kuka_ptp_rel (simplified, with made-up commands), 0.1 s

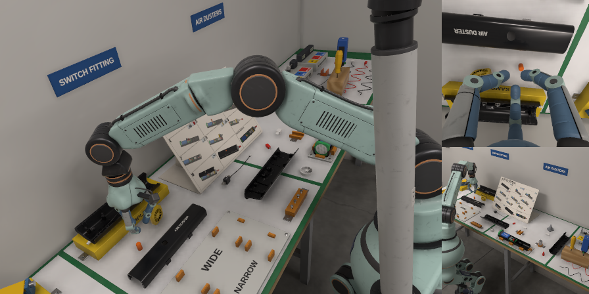R joints -45 45 60 -8 68 -32, 437 445 894, 0 -1 -100, 18 98 -1, 22, tips 0 -19 146, 16 9 147, -16 10 147. Torso joints 202. Base. Camera -191 637 1498, 65 -52 -55, -68 -72 -12

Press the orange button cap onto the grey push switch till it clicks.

PTP_REL {A1 0.10, A2 1.28, A3 -0.10, A4 -0.01, A5 -1.37, A6 0.77}
GRIP(22.1)
